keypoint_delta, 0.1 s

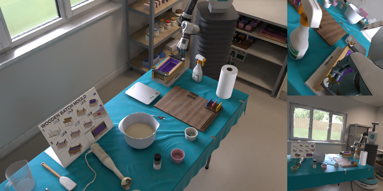R 319 1299 1913, 1 100 0, -41 0 -91, 8, tips 15 34 124, 24 57 125, 6 56 125, -10 43 56, -22 42 51. Base. Camera 1434, 0 67 74, 100 0 0

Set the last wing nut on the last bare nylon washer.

R500504500497500493503500507t501509497i500495498m500497498r500500500l500500500 B500500500
